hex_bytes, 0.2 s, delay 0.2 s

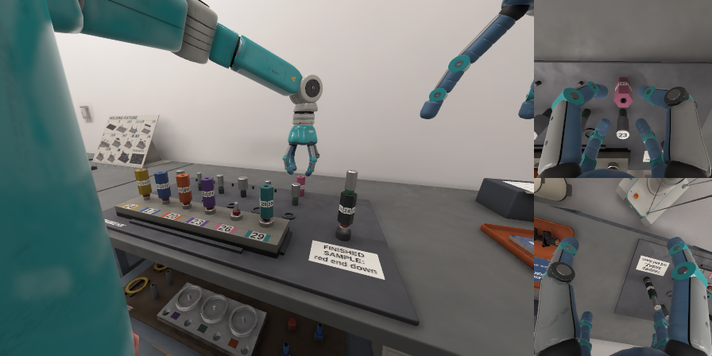R 231 -14 160, 0 100 0, -64 0 77, 126, tips 0 -73 123, 72 0 123, 0 72 123, -72 0 123. L 101 136 514, 0 100 -2, 91 1 42, 52, tips 0 33 123, 33 0 123, 0 -33 123, -33 0 123. Base. Head 50 18. Camera 1080, 0 30 95, 100 0 0

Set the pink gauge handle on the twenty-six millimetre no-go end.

80080080080080080000080080080080080080080080080080080080080680C887800800800B8B8007647F776480080180089E7FF8918007FD800800800800800
